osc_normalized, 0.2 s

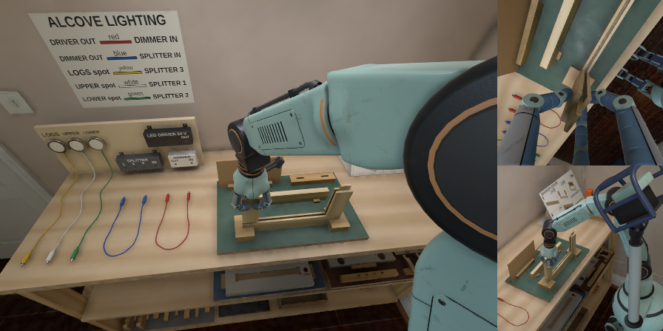R 414 158 170, 8 0 -100, -100 1 -8, 19, tips 0 -21 146, 12 10 143, -11 10 144. Base. Camera 55 201 664, 72 -8 -69, -10 -99 0

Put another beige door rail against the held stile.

[0.000, 0.000, -0.031, 0.000, 0.000, 0.000, 0.94, 0.000, 0.000, 0.000, 0.000, 0.000, 0.000, 0.000, 0.000, 0.000, 0.000, 0.000, 0.000]
